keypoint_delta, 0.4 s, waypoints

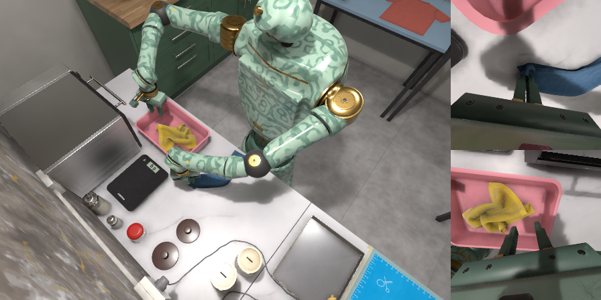R -304 890 700, -3 100 -1, -92 -2 39, 35. L -145 1010 421, 14 99 0, 99 -14 7, 4. Base. Camera 1026, 0 87 49, 100 0 0

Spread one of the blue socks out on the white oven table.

R500500499 L535458510483503504475499496 B500500500
